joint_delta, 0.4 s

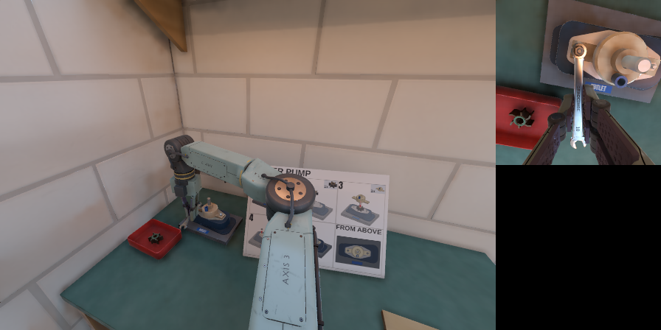R joints 22 106 -89 78 -74 95 71, 786 178 93, -1 0 -100, -25 -97 1, 10. Torso joints 604. Base. Camera 248 -4 545, 90 -3 -44, -4 -100 0

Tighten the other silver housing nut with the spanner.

R503495497506497494503491 B500500500
